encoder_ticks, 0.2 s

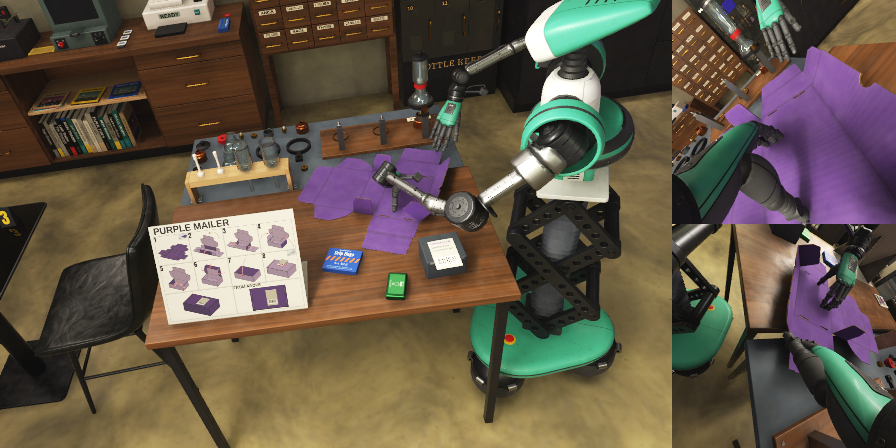R joints 59 79 -79 108 96 -53 -51, 384 -312 851, -6 -20 -98, 32 92 -21, 28, tips 56 104 75, 26 140 101, 4 153 102, -17 142 101, -39 121 88. L joints 50 24 -56 70 81 -62 -57, 518 40 815, 1 -3 -100, -13 99 -3, 96, tips 15 13 123, 21 -106 124, 4 -107 125, -13 -107 122, -28 -104 102. Torso joints 302. Base. Camera 82 1451 2069, 32 -66 -67, -94 -33 -12
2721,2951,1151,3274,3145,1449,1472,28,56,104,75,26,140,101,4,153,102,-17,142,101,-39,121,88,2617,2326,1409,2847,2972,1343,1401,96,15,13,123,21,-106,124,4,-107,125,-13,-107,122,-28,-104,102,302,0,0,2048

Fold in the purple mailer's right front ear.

2671,3038,1129,3388,3091,1537,1570,28,56,104,74,27,143,97,4,153,102,-18,145,97,-40,123,85,2617,2310,1399,2814,2966,1345,1392,88,15,3,125,21,-106,125,1,-110,127,-12,-107,121,-28,-105,103,301,0,0,2048
